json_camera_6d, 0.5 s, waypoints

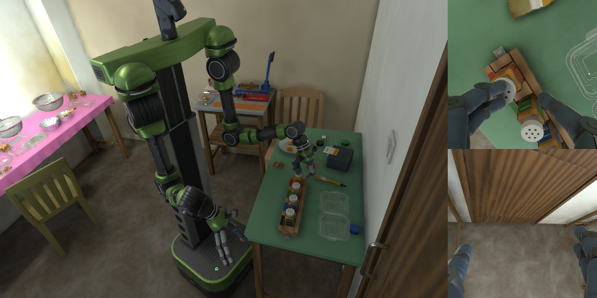R 44 337 955, 52 85 -2, -40 22 -89, 126, tips 0 -75 146, 12 74 147, -12 74 147. L 383 119 1367, 10 77 63, 55 48 -68, 40, tips 0 29 145, 12 -29 146, -12 -29 146. Base. Camera 1091, -11 -79 -61
{"right": {"position": [0.044, 0.337, 0.955], "rotation": [0.752, -0.475, -0.457, -0.401, 0.220, -0.889], "gripper": 0.126, "thumb": [0.000, -0.075, 0.146], "index": [0.012, 0.074, 0.147], "middle": [-0.012, 0.074, 0.147]}, "left": {"position": [0.383, 0.119, 1.367], "rotation": [0.826, -0.419, 0.377, 0.554, 0.483, -0.678], "gripper": 0.040, "thumb": [0.000, 0.029, 0.145], "index": [0.012, -0.029, 0.146], "middle": [-0.012, -0.029, 0.146]}, "base": [0.000, 0.000, 0.000]}

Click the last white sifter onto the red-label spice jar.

{"right": {"position": [0.047, 0.338, 0.955], "rotation": [0.754, -0.472, -0.456, -0.400, 0.220, -0.890], "gripper": 0.126, "thumb": [0.000, -0.075, 0.146], "index": [0.012, 0.074, 0.147], "middle": [-0.012, 0.074, 0.147]}, "left": {"position": [0.427, 0.158, 1.312], "rotation": [0.929, -0.361, 0.086, 0.278, 0.525, -0.804], "gripper": 0.039, "thumb": [0.000, 0.029, 0.145], "index": [0.012, -0.028, 0.147], "middle": [-0.012, -0.027, 0.147]}, "base": [0.000, 0.000, 0.000]}
